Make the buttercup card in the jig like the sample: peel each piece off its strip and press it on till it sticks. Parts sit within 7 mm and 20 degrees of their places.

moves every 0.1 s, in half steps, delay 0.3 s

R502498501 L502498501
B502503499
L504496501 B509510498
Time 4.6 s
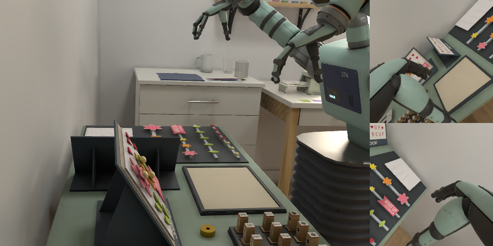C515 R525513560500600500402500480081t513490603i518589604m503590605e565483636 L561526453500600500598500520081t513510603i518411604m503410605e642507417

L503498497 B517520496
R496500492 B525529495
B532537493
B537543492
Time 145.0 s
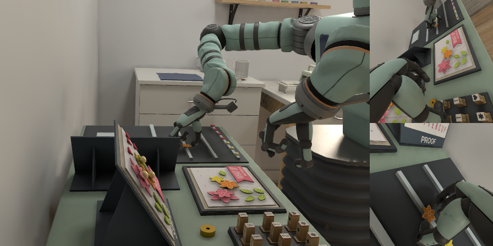C515 R507585505500600501408500461016t514519591i514559591m505536562e529515585 L542553398500600500559500419026t513487591i513435592m506464563e621484369

Rt500504500
Rt500504500
Rt501504500i500501500
Rt500499500i500499500
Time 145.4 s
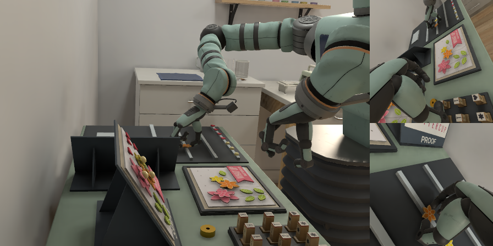C515 R507585505500600501408500461013t514520591i514555592m505536562e529515585 L542553398500600500559500419026t513487591i513435592m506464563e621484369

Rt500500499i500497499m500500498
Rm500500497
Rt500502499i500496499
Rm500500497
hold
Rm500500498
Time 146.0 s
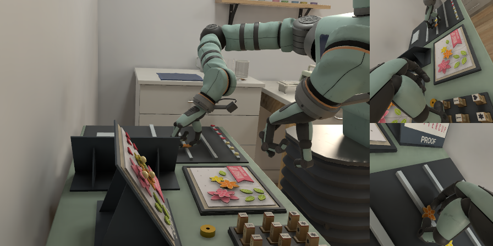C515 R507585505500600501408500461009t514523590i515553591m505536559e529515585 L542553398500600500559500419026t513487591i513435592m506464563e621484369

R502494501m500501498
R502490501
R502480501
R503468503m500500501e497474500
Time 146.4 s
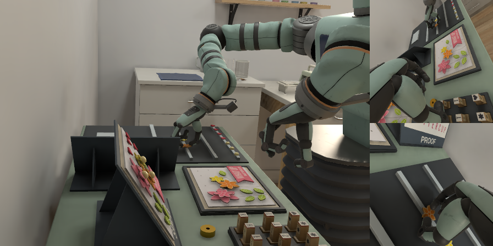C515 R507584505500600501408500461008t514524590i515553592m505537557e529515585 L542553398500600500559500419026t513487591i513435592m506464563e621484369

R503470503
hold
hold
hold
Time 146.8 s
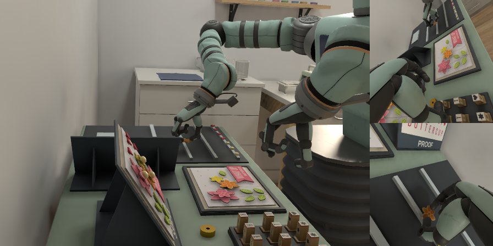C515 R507580505499600500408500461009t514524590i515553592m505537557e529512585 L542553398500600500559500419026t513487591i513435592m506464563e621484369

R507490482500496500500
R514482459500494500500
R522486437500492500500
R529494420500490500500
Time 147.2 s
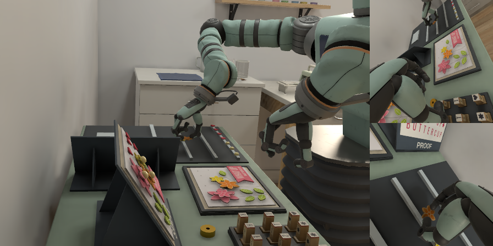C515 R507579505500600501408500461009t514524590i515553592m505537557e528510585 L542553398500600500559500419026t513487591i513435592m506464563e621484369

R531496414500490500500
R531496414498490499500e486508417
R530496415497490500500e492506417
R531498414499490502500
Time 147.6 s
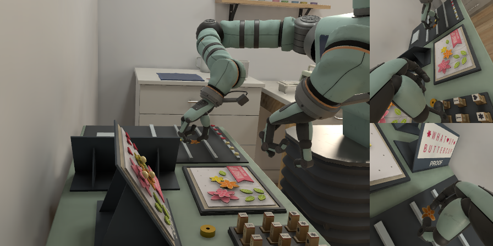C515 R512577489500600501411500455009t514524590i515553592m505537557e525511574 L542553398500600500559500419026t513487591i513435592m506464563e621484369

R531496414499490502500m500500499
R531496417498490499500t501502499i501496498
R530498415498490499500t501503499i501495498m500500498
R530498415499490502500
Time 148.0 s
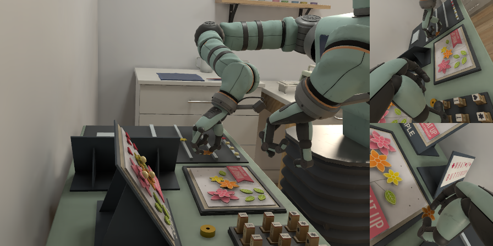C515 R519577468500600501415500447009t514524590i515553592m505537557e523513550 L542553398500600500559500419026t513487591i513435592m506464563e621484369

R529502422499490502500t500503499
R524508434499490502500m500500499e520512439
R515516458497492500500i501496499e515514460
R507524482t499502499i500497499
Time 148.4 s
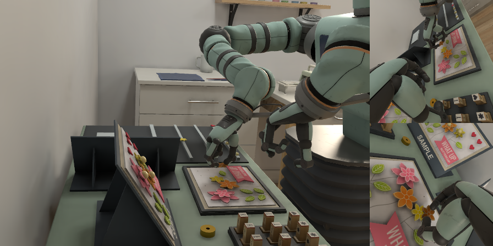C515 R525577451500600501419501442009t515524591i515552591m505537555e526515537 L542553398500600500559500419026t513487591i513435592m506464563e621484369

R504522498m500500501
R502514501i500498499m500500502
R502504501t500501499m500500503
hold
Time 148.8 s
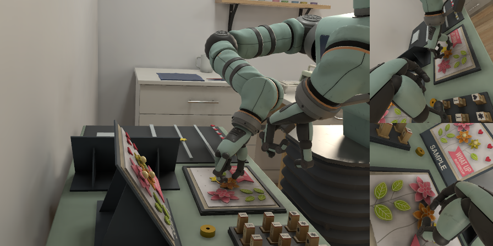C515 R528582443500600501421500438009t514524591i515552592m505537555e529518528 L542553398500600500559500419026t513487591i513435592m506464563e621484369

hold
Rt500501499i500497499
Ri500498499
Rt500501500i500499500
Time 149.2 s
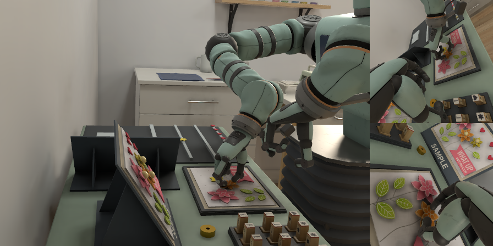C515 R528583443500600500421500438008t514524590i515553592m505537557e529520528 L542553398500600500559500419026t513487591i513435592m506464563e621484369

Rt500499500i500501500
Rt500498500
Rt500497500i500502500
Rt500497500i500503500
Rt499494501i499508500m500500501
Rt499494501i499509500m500499503
Rt500498501i499508501m500499503
Ri499505501m500500503
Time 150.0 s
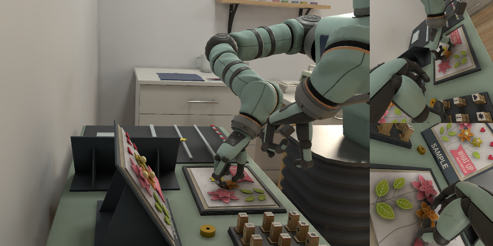C515 R528584443500600500421500438011t514522590i515554591m505537558e529520528 L542553398500600500559500419026t513487591i513435592m506464563e621484369

Ri499502501m500500502
Rt500503499i500497499m500500501
Rt500504499i500495499m500500497
R502490504m500500497
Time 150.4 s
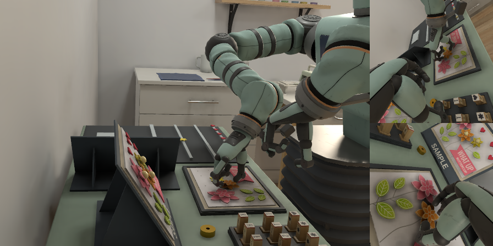C515 R528583443500600500421500438019t514518591i514563591m505537561e529520528 L542553398500600500559500419026t513487591i513435592m506464563e621484369

R500482500499500502500t500501500i500498500
R488484490496500507500t500497500i499502501m500500503
R477490483492500512500
R483494489494500508500i500502501
hold
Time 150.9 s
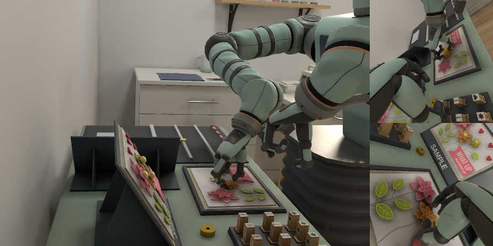C515 R527582442499600499421499438014t514521590i514558590m505536559e529519527 L542553398500600500559500419026t513487591i513435592m506464563e621484369

hold
hold
R502502501
R502506501
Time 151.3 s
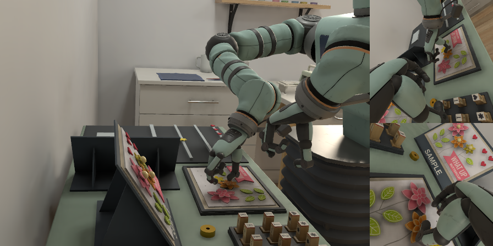C515 R524581440495600496421493438018t514518590i514561592m505537562e530520527 L542553398500600500559500419026t513487591i513435592m506464563e621484369

R503506503
R503506503
hold
R500502503
hold
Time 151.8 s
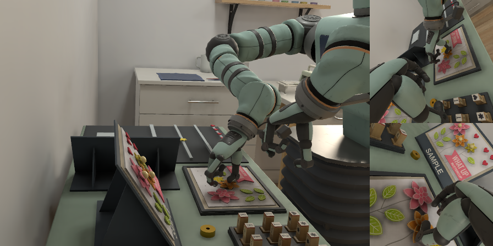C515 R524582440495600496421493438018t513518590i514561592m505537562e530520527 L542553398500600500559500419026t513487591i513435592m506464563e621484369

hold
R499486504t501500501
R498472512
R493470536500504500500t501500501
R488474563500508500500t500500501e480478551
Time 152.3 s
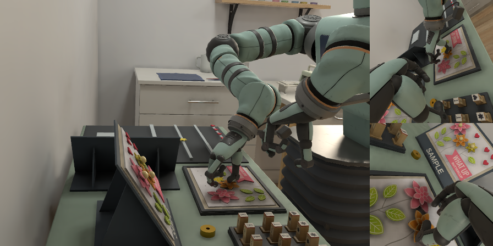C515 R524583440495600496421494438018t513518589i514561592m505537562e530521527 L542553398500600500559500419026t513487591i513435592m506464563e621484369

R483484585501508498500e477480570
R478492600501508498500e480486583
R477498604503510497500e485490589
R477498604503510497500e492490590
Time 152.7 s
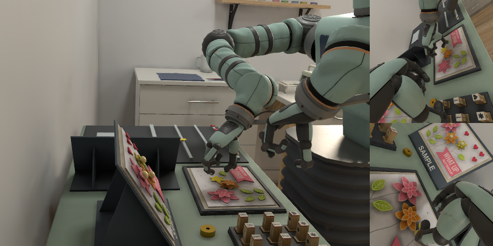C515 R522578447495600496420493441018t514518590i514561592m505537562e527517534 L542553398500600500559500419026t513487591i513435592m506464563e621484369

R477498604503510497500e498490592
R477498604503510497500e503488592
R477498604503510497500e509486591
R476498603503508497500e516486592
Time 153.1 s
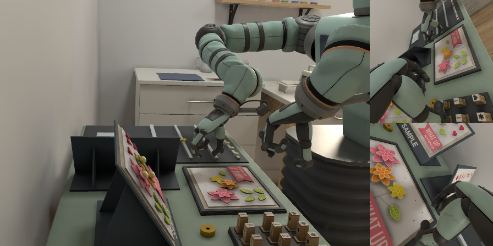C515 R517577469496600497416495446018t514518591i514561592m505537562e523514553 L542553398500600500559500419026t513487591i513435592m506464563e621484369

R477498604501508498500e523484590
R477498604501510498500
R477498604503510497500
R478500600503508497500
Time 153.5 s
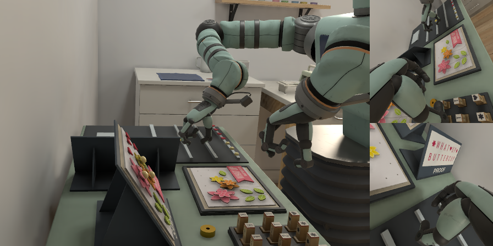C515 R511577491498600499412497452018t514518591i514561592m505537562e525511574 L542553398500600500559500419026t513487591i513435592m506464563e621484369

R483506582501508498500
R488508561501508498500
R493506533
hold
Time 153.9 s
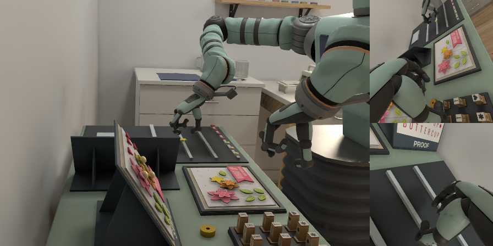C515 R506577513499600500409499458018t514518591i514561592m505537562e533508594 L542553398500600500559500419026t513487591i513435592m506464563e621484369

hold
hold
hold
R506512492
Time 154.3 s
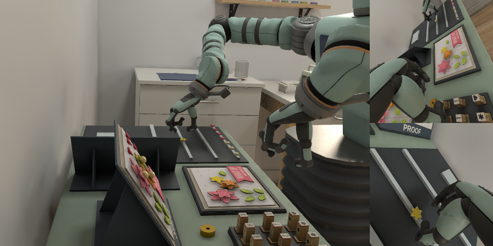C515 R504579521500600500408500461018t514518591i514561592m505537562e536507600 L542553399500600500559500419026t513487591i513435592m506464563e621484369

R509526486
R506524490
R503516497
hold
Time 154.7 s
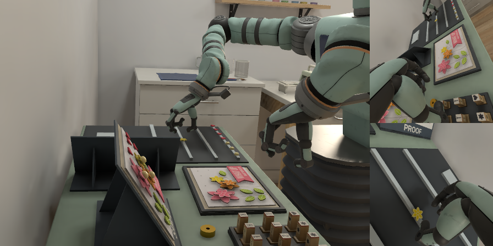C515 R504580520500600500408500461018t514518591i514561592m505537562e536509599 L542553399500600500559500419026t513487591i513435592m506464563e621484369

R502500501
hold
hold
Rt500503500i500497500
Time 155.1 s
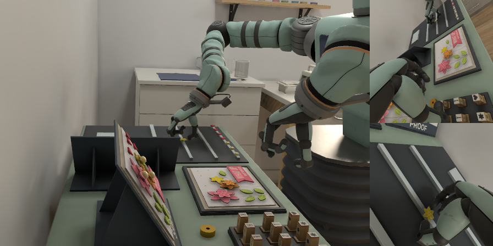C515 R505584519500600500408500461018t514518591i514561592m505537562e535512597 L542553398500600500559500419026t513487591i513435592m506464563e621484369

Rt500505500i500495500
Ri500495500
Ri501495500
Ri500495500
Rt500502500i500496500
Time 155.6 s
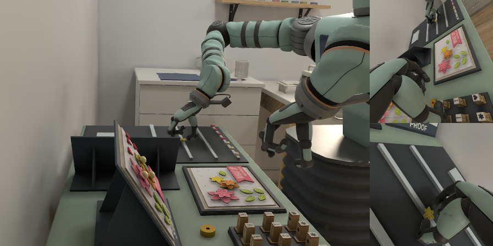C515 R505585519500600500408500461013t514521591i514557592m505537562e535512597 L542553398500600500559500419026t513487591i513435592m506464563e621484369

Rt500502500i500498500
Rt500503500
Rt500500499i500498499
Rt501501498i501496498m500500498
Rm500500497
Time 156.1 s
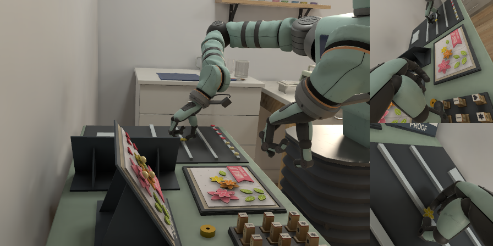C515 R505585519500600500408500461007t514525591i515552592m505537562e535512597 L542553398500600500559500419026t513487591i513435592m506464563e621484369

Rt501503499i501495499
Rt500503499m500500497
hold
Rm500500497
R502492501i500497498
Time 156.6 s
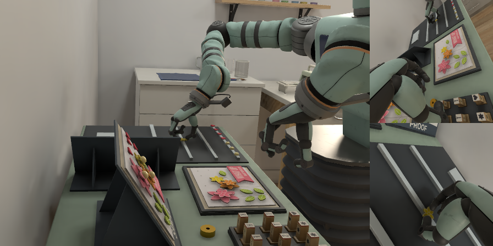C515 R505585519500600500408500461006t515525590i515551591m505537560e535512597 L542553398500600500559500419026t513487591i513435592m506464563e621484369

R502484501t499502499e498486499
R502474501t499501499i500498499e498478499
R502468501m500500501
R502478501
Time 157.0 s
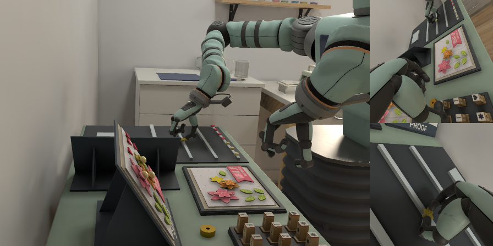C515 R505584519500600500408500461006t515525590i515551592m506537556e535511597 L542553398500600500559500419026t513487591i513435592m506464563e621484369

R503490503
hold
hold
R506490481500496500500
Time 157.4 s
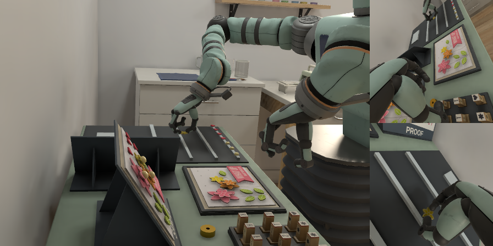C515 R505579519500600500408500461006t514525590i515551592m506537557e535508597 L542553398500600500559500419026t513487591i513435592m506464563e621484369

R513484456500494500500
R520486430500492500500
R522494412500490500500
R526496404500490500500e463512414
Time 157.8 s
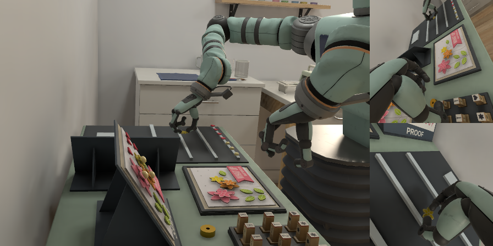C515 R505578517500600500408500460006t514525590i515551592m506537557e534507596 L542553399500600500559500419026t513487591i513435592m506464563e621484369

R527496403499490502500e468510410
R527498403499490502500e475512408
R526498404498490499500e483512409
R526496404498490499500
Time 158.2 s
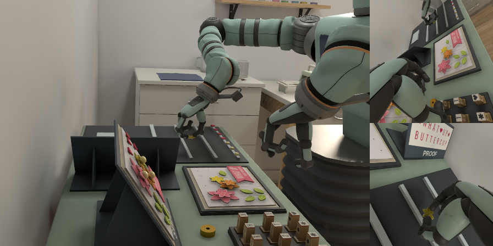C515 R511577496500600501412500453006t514525590i515551592m506537557e525510576 L542553398500600500559500419026t513487591i513435592m506464563e621484369

R528496405499488502500
R528496405499488502500
R525498406499490502500
R523504417497490500500
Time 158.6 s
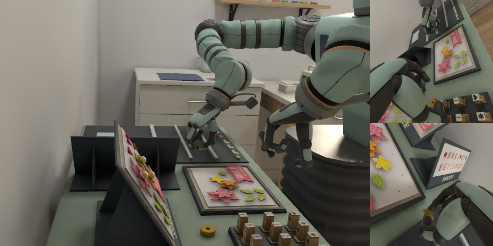C515 R516577477501600501415501447006t514525590i515551592m506537557e523512561 L542553398500600500559500419026t513487591i513435592m506464563e621484369

R520512433497490500500
R511522459e511518459
R506526484
R501522498
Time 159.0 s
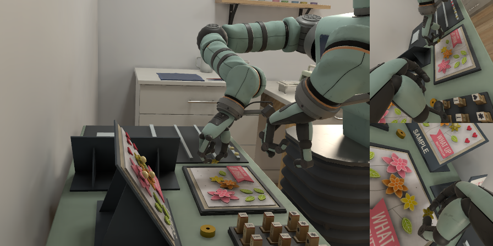C515 R522578455500600501420501440006t514525590i515551592m506537557e525516539 L542553398500600500559500419026t513487591i513435592m506464563e621484369

R503514503
hold
hold
R500500503t501502499i501496498m500500499
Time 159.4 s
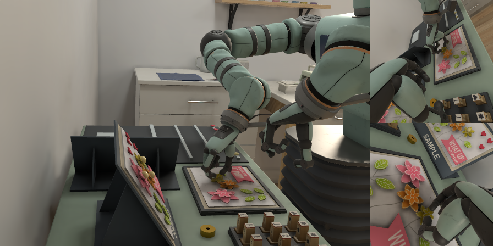C515 R523584451500600500421500439006t514525590i515551592m506537557e526519536 L542553398500600500559500419026t513487591i513435592m506464563e621484369

hold
Rt500502500
Rt500501500i500499500
Rt500499500i500501500m500500501
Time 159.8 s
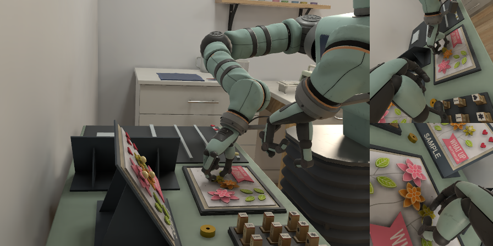C515 R523584451500600500421500439006t515525590i515551591m506537557e526519536 L542553398500600500559500419026t513487591i513435592m506464563e621484369

Rt499498500i499502500
Rt499497500i499503500
Rt499497501
Rt499494501i499508501m500500501
